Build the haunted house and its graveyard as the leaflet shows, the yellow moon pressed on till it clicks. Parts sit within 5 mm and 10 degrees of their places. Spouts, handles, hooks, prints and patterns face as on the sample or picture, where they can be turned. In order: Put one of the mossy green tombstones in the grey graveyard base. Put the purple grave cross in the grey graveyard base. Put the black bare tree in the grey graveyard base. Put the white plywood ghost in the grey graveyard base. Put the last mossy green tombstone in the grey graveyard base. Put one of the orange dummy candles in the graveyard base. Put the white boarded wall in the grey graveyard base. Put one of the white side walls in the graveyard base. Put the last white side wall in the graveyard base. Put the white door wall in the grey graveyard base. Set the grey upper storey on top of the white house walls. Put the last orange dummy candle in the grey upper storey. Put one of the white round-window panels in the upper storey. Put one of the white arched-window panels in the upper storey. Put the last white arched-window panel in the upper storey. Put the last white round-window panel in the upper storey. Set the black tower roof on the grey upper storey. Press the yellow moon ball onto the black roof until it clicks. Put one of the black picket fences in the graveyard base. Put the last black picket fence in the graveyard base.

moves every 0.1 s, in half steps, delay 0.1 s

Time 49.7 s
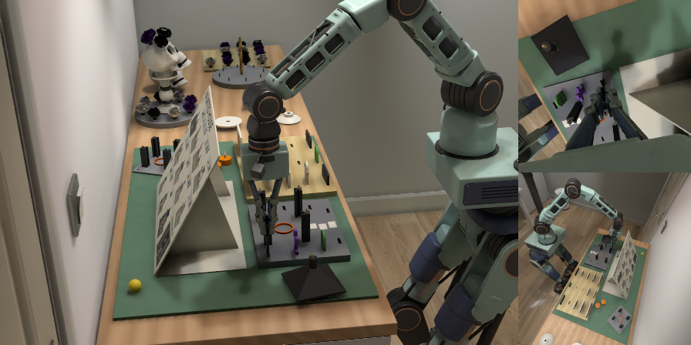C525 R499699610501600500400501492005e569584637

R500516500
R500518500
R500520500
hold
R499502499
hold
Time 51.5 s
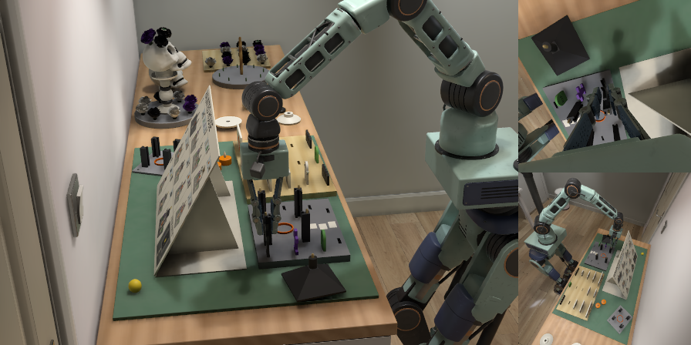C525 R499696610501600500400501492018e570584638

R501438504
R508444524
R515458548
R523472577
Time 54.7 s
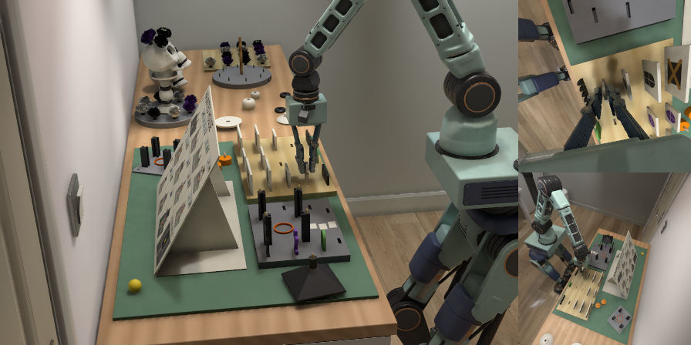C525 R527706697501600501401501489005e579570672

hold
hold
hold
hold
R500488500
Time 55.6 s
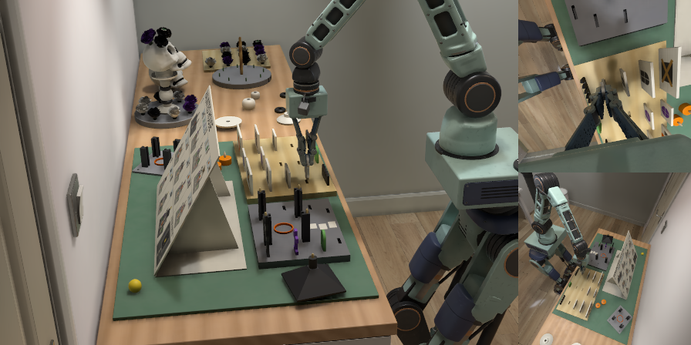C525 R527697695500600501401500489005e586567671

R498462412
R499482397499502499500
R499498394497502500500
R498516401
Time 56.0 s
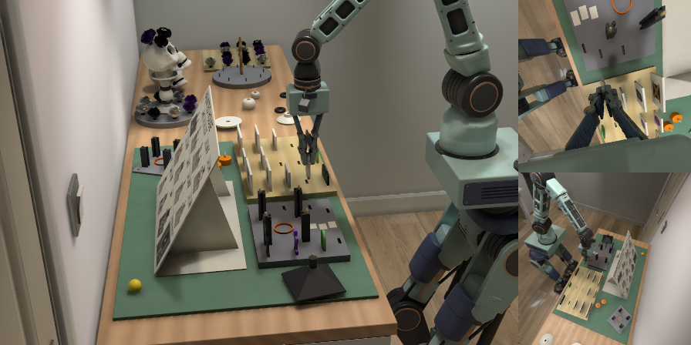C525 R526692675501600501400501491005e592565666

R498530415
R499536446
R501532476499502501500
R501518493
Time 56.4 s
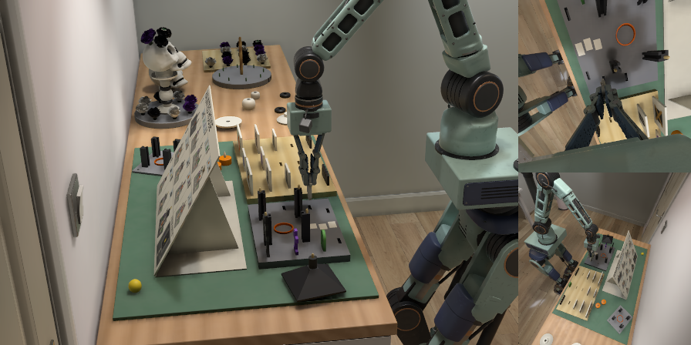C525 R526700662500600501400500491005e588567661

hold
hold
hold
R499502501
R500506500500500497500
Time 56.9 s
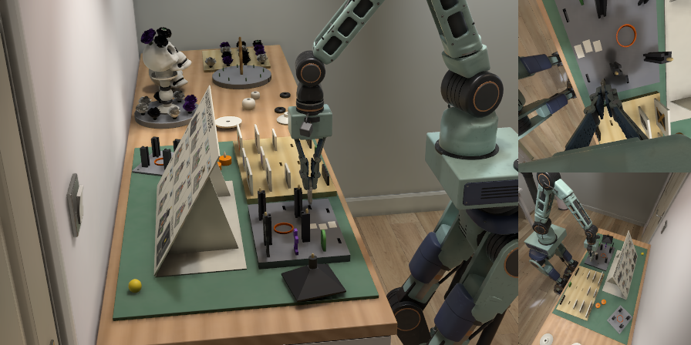C525 R526700662500600501400500491005e587567661

R499508499
R499510499501500499500
R500510500
R500510500
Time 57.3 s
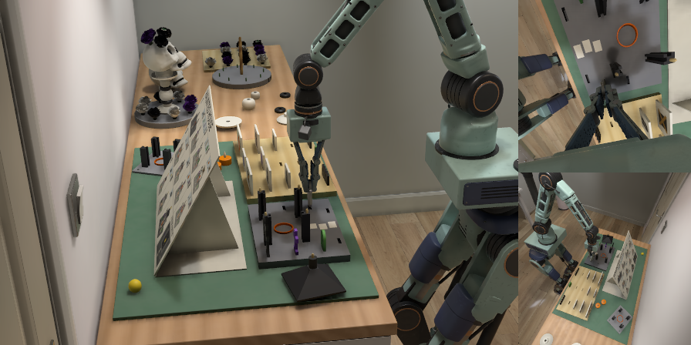C525 R526702662501600501400501491005e585568660

R500510500
R500510500
R500510500
R501512501
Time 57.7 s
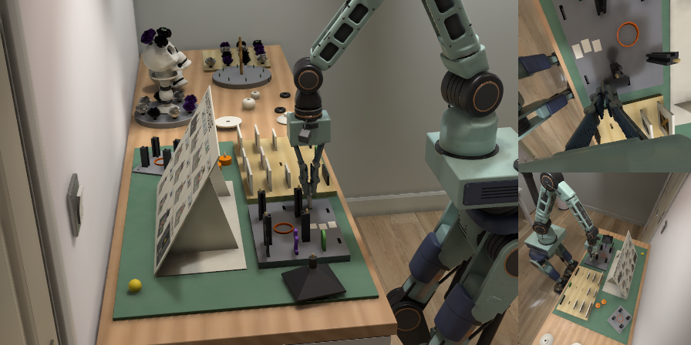C525 R526704662501600501400501491005e584568659

R501514501
R500516500
R499518501
R499520501
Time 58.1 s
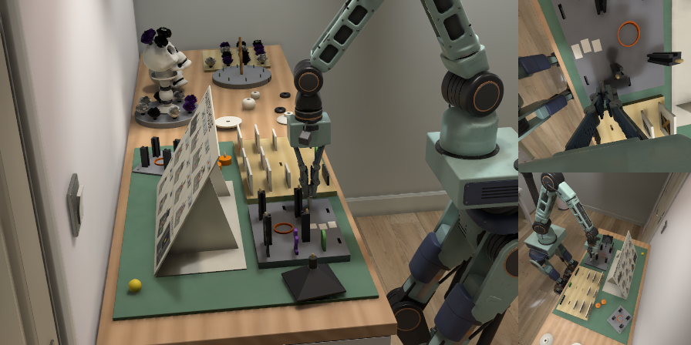C525 R526705662501600501400501491005e583569659

R500520503
R501520501
R500500500
hold
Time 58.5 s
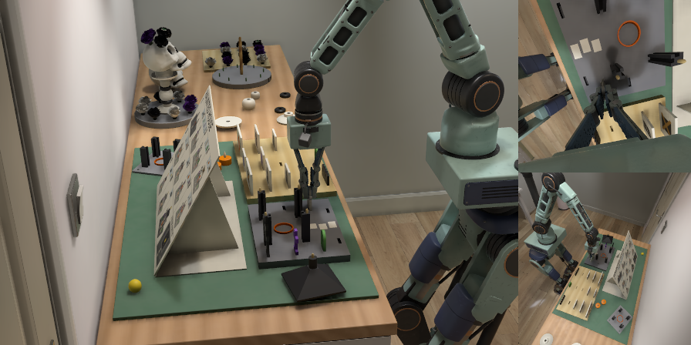C525 R526706662501600501400501491005e583569659

hold
hold
hold
hold
R501500501500500500512
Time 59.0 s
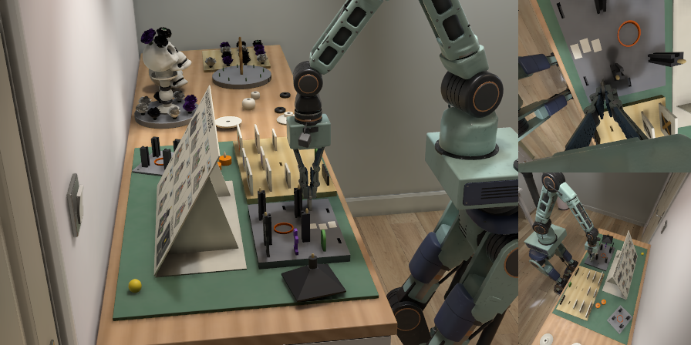C525 R526706662501600501400501491005e583569659

hold
hold
hold
R500494500
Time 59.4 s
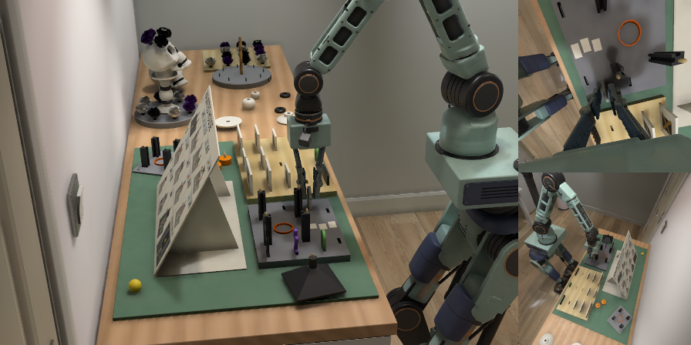C525 R526706662501600501400501491018e583569659

R500482500
R500464503
R500450506
R503448525
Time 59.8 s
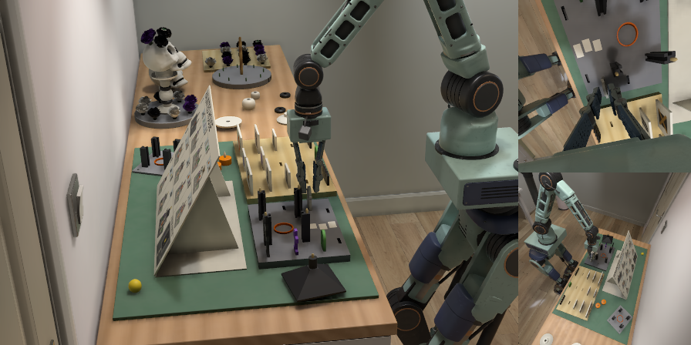C525 R526697663501600501400501491018e588567661

R507454556
R510466585
R515478600
R515488603500498500504
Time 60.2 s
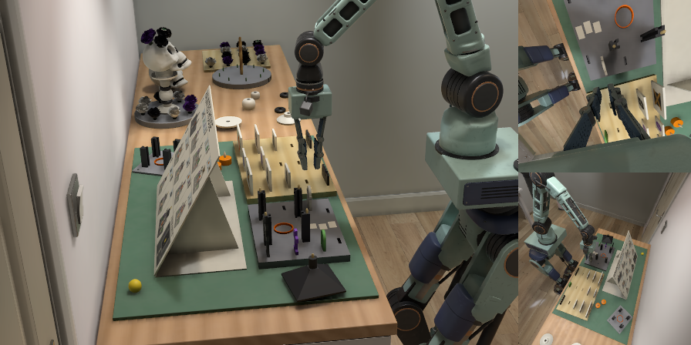C525 R528691679501600501400501491018e594564667

R515492606
R516496607501498499500
R515502609
R513508607
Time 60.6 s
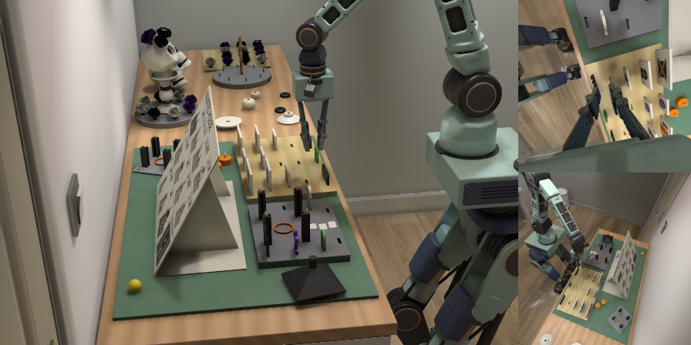C525 R532690701501600500401501490022e593564673

R513510607
R515518600500498500500
R513526593
R510530571
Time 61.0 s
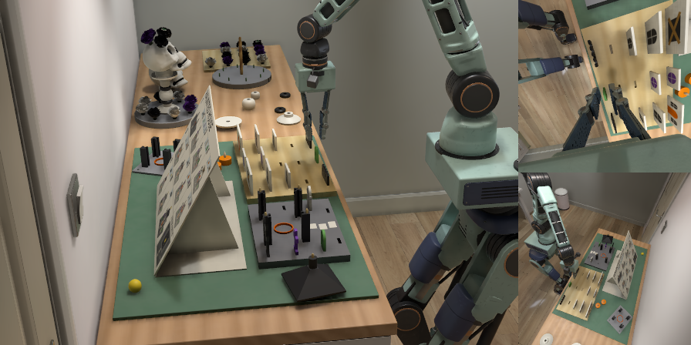C525 R535694723501600499401501489022e585567680

R506528539
R503520514
R501510504
hold
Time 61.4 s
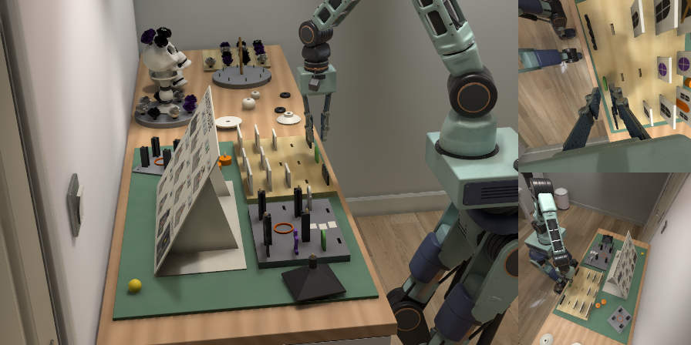C525 R536698729501600500401501489022e582569683

hold
hold
R499508499
R497520497501500501500
R497538497
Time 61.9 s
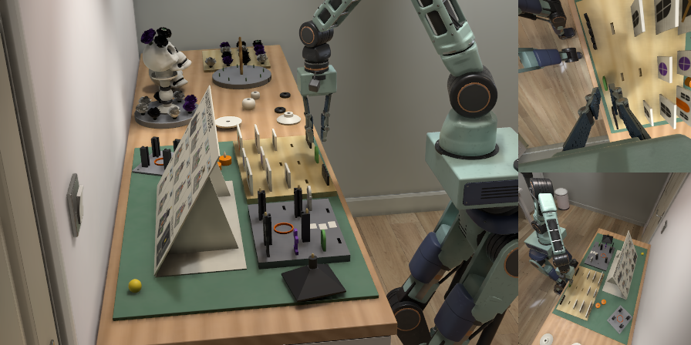C525 R536700729501600500401501489022e581570683

R500546497
R500540500
R499528499501498501478
R500514500
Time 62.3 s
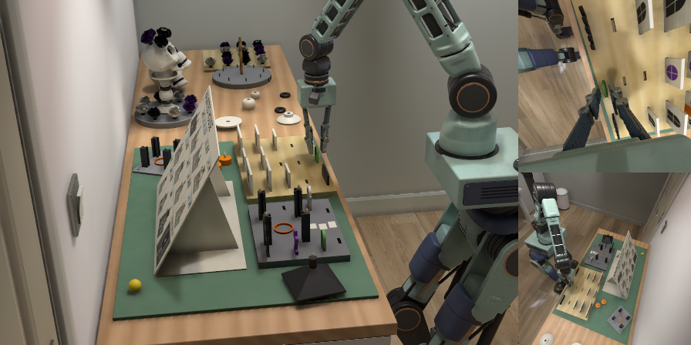C525 R536708728500600501401500489021e575573685

R500506500
hold
hold
hold
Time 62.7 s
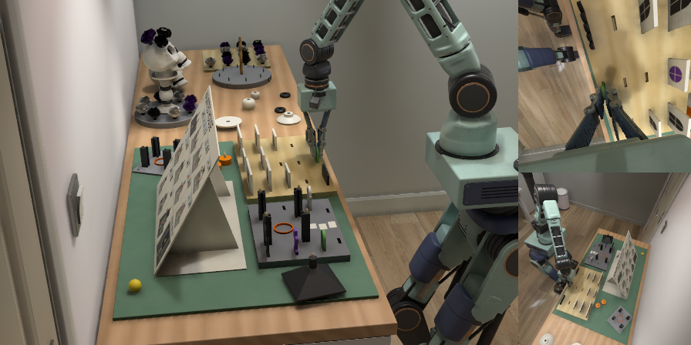C525 R536709728500600501401500488004e575573685

hold
R500486500
R500472497
R498454490
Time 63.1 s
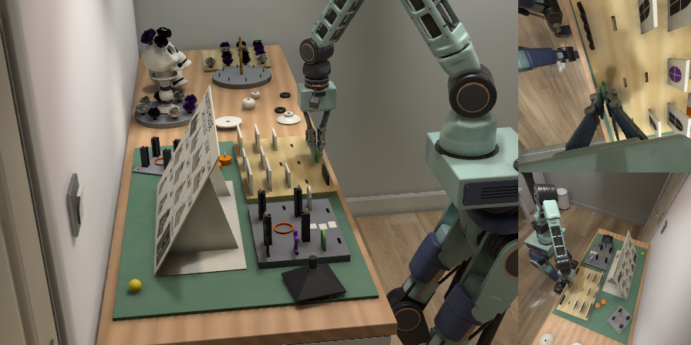C525 R536706728500600501401500488004e577572684

R491442478
R481444448499502499500
R470454421
R463466403
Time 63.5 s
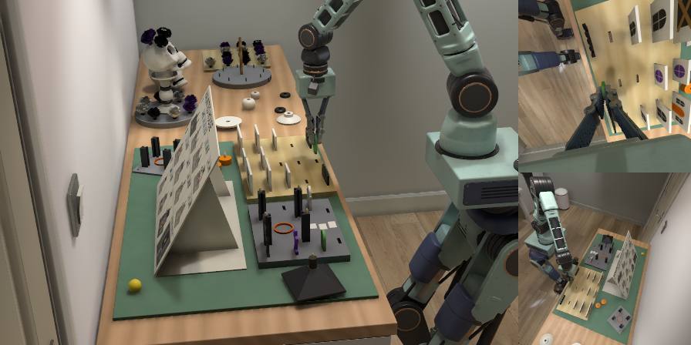C525 R533696720500600501401500489004e585567677

R463478397
R461488396499500501500
R461494396
R460500395497502500500
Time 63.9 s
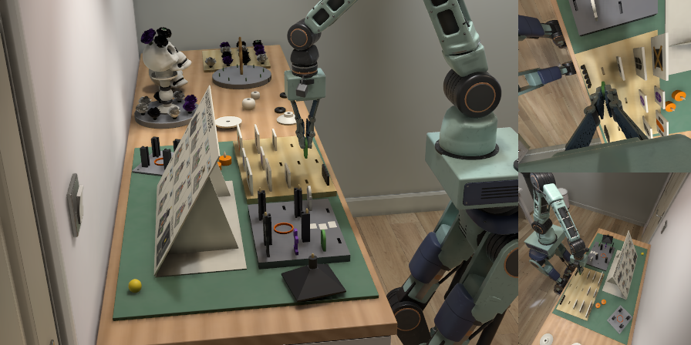C525 R524691698500600501401500489004e587566670

R461506396
R463514397
R464522399
R467534410499502501500
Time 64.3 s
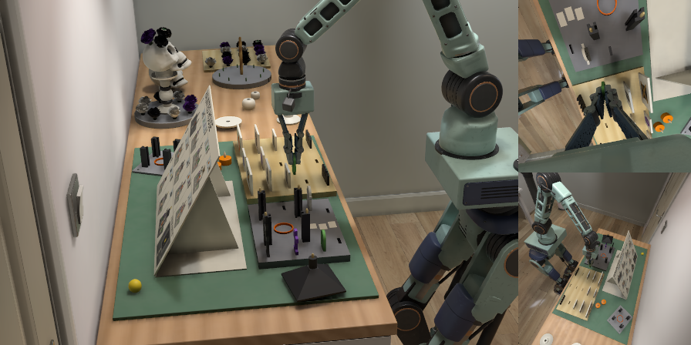C525 R516693676501600501400501490004e582569662

R473544424
R484542454
R493532479
R497516494
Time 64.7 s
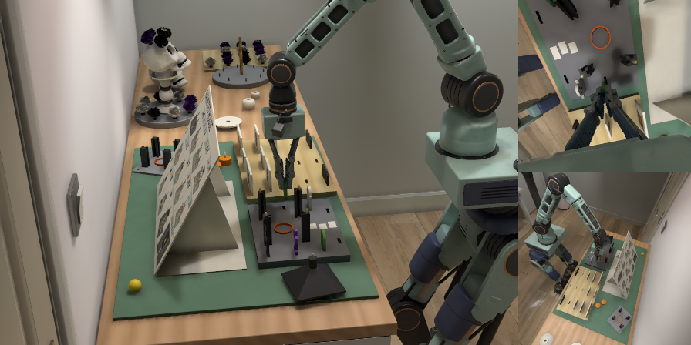C525 R511703662501600501400501491004e575573657

hold
hold
hold
R499502501
R499506501
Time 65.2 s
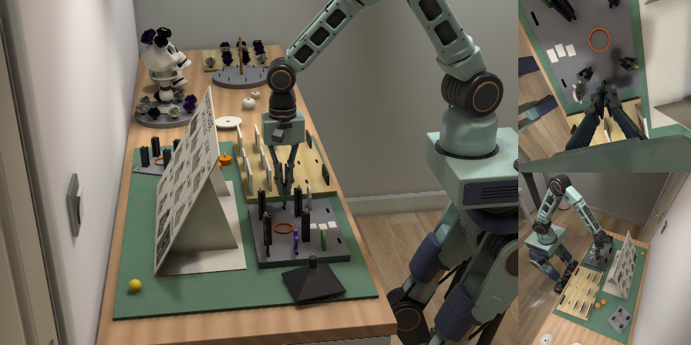C525 R511703662500600500400500491004e575574657

R499508501
R499508501
R500510500
R500510500
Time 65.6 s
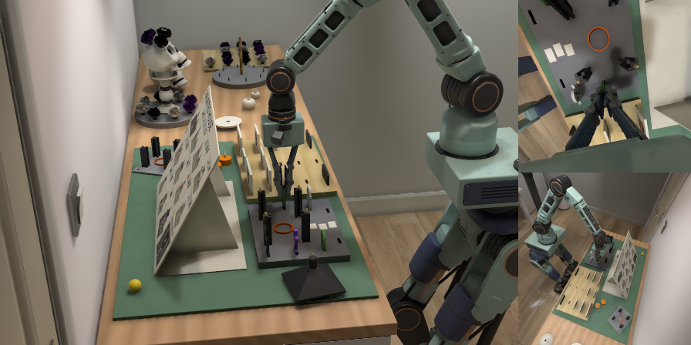C525 R510705663500600500400500491004e574574657

R500510500
R500510500
R500510500
R501510501
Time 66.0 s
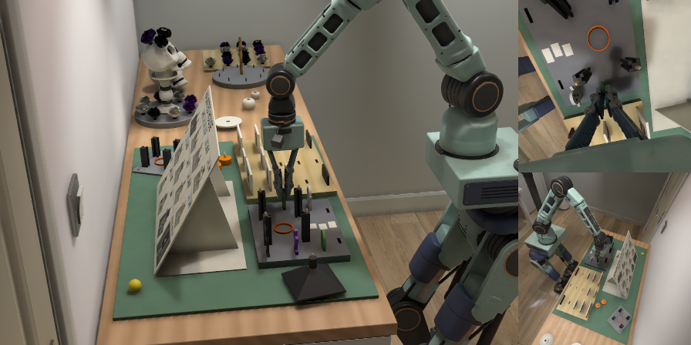C525 R510707662500600500400500491004e572575656

R501512501
R501514501
R500516503
R500516503
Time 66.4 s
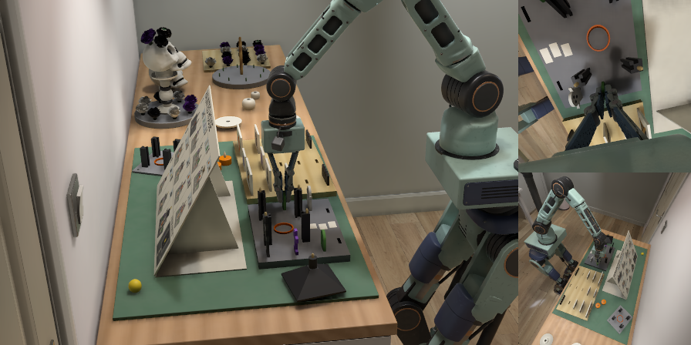C525 R510709662500600500400500491004e572576656

R500516503
R501520501
R497502500
R499502501
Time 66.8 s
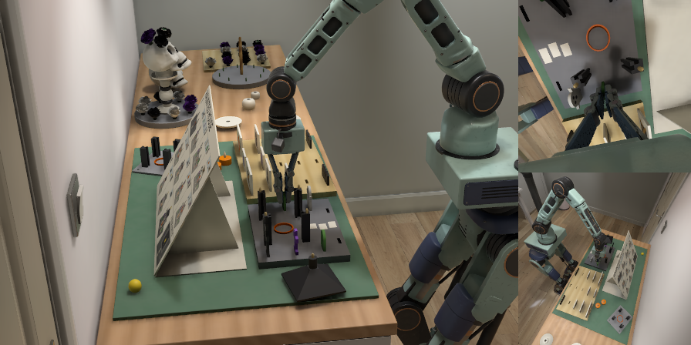C525 R510709662500600501400500491004e572576656

hold
hold
hold
hold
hold
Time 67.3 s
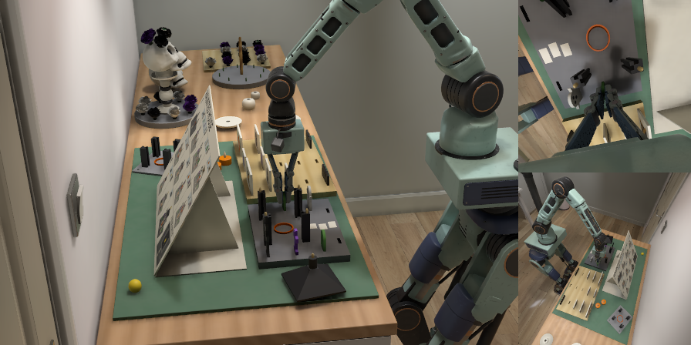C525 R510709662500600500400501491004e571576656

R501504501
R501508501
R501512501
R500516503
R500520503
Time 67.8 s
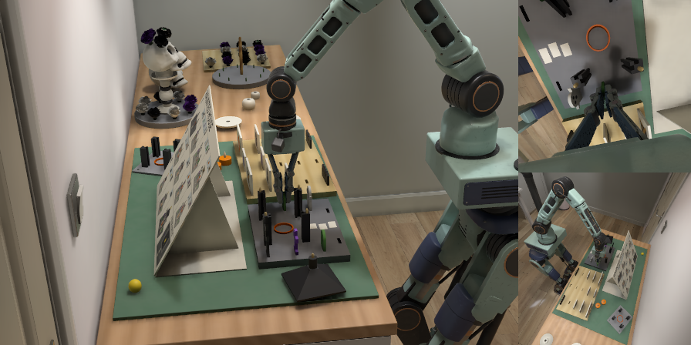C525 R510709662500600500400500491004e571576656

R500524503
R501526501
hold
R497502500500500500500
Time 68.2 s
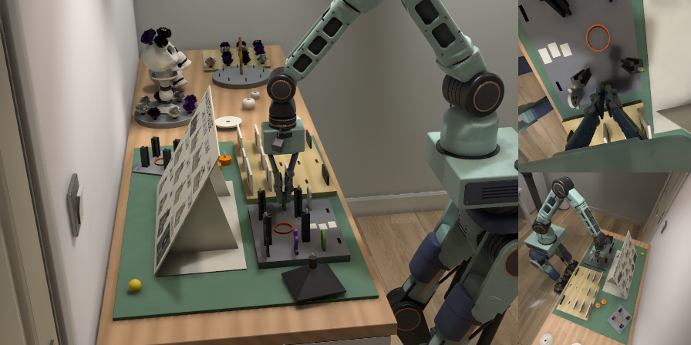C525 R510709662500600501400500491004e571576656

R499502501499500499500
hold
hold
hold
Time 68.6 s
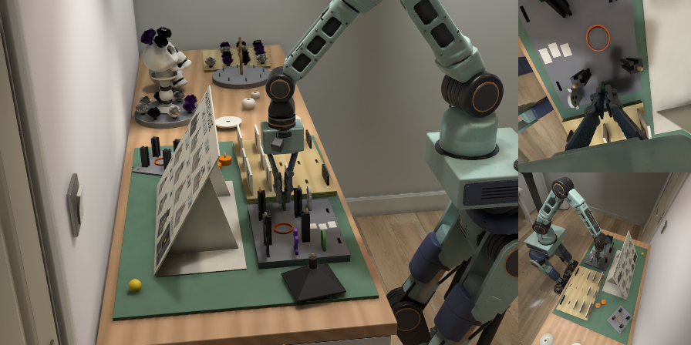C525 R510709662500600500400500491004e571576656

hold
R501502501500500500512
hold
hold
hold
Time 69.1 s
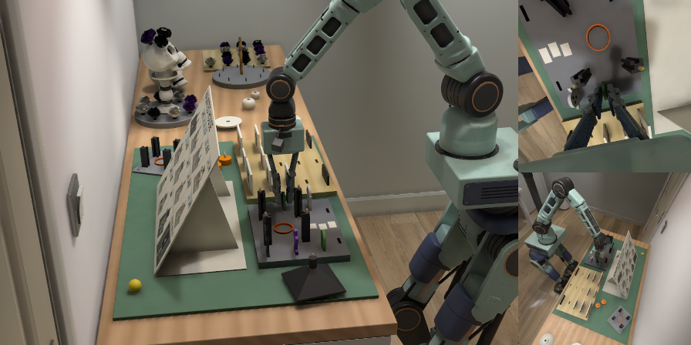C525 R510709662500600500400500491018e571576656

hold
R501492501
R501478501500502500500
R501462504
R504450507500504500500
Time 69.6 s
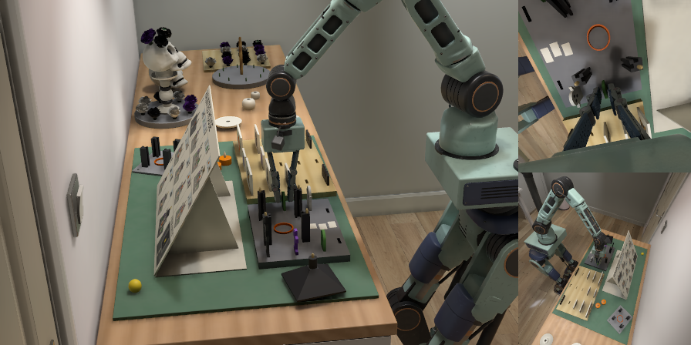C525 R511704663500600500400500492018e574574657

R518452528500512500500
R535460556500520500500
R547470578500526497500
R550476592501530499500
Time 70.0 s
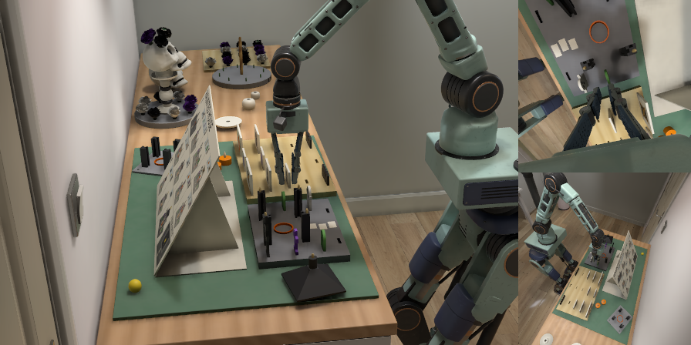C525 R516696671500600500400500503018e583568662

R549482597500530500500
R546486597500530500540
R539488601501532499540
R533490604501532499540
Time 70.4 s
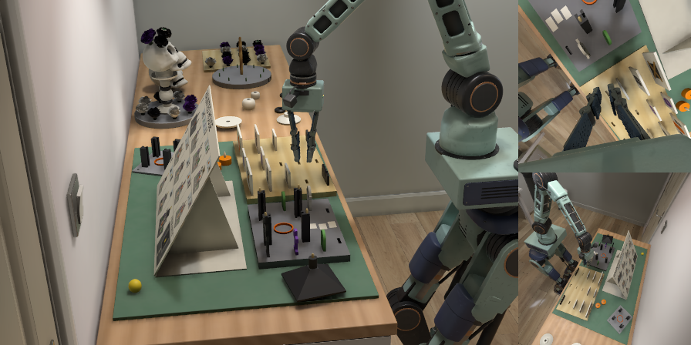C525 R527692695500600500404500529026e590565669

R522494604501532499534
R508496607501532499500
R482498605501534499500
R458502596501534499500
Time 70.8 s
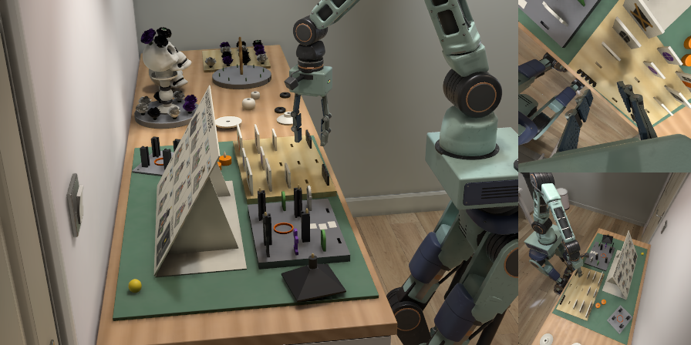C525 R530691715500600499413501548060e584568674

R429508574503530500500
R411510553501528501500
R397512532501526501500
R391514518501522501500
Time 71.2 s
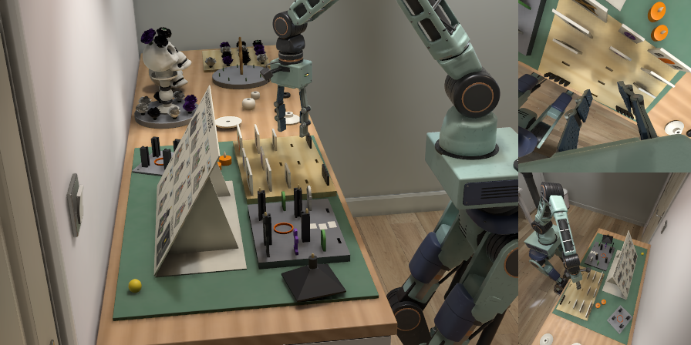C525 R514692730501600499426501567060e566578678

R391516504501518501500
R391516495501518501500
R392518491501516501500
R391522487501514504500
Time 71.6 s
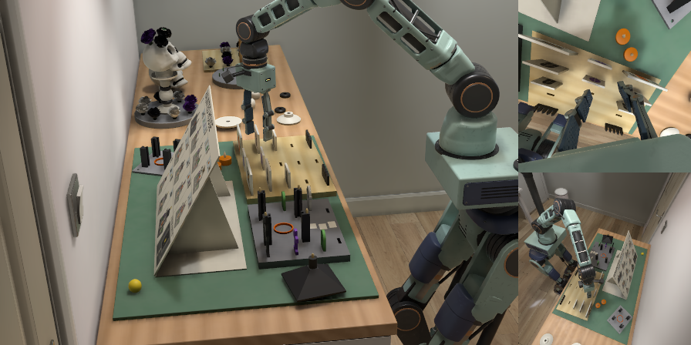C525 R491695731502600500437502577060e551593680

R399528484501512504500
R408530481500510503500
R433530486500506503500
R460528492500504503500
